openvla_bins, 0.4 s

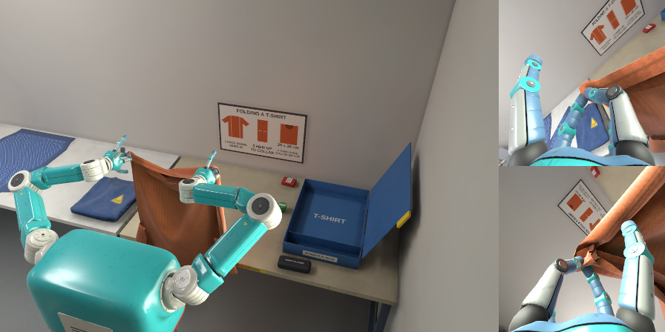R -141 20 1576, 31 -31 90, -95 -17 26, 0, tips 0 -5 124, 75 0 122, 0 8 123, -75 0 122. L -514 -47 1677, 31 -30 90, 95 18 -26, 0, tips 0 14 120, 76 0 122, 0 5 121, -76 0 122. Base. Camera 1456, -1 -82 -58

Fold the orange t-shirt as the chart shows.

139 112 160 123 127 129 0 128 128 128 128 128 128 128 128 128 128 128 128 140 112 159 122 127 130 0 128 128 128 128 128 128 128 128 128 128 128 128 128 128 128
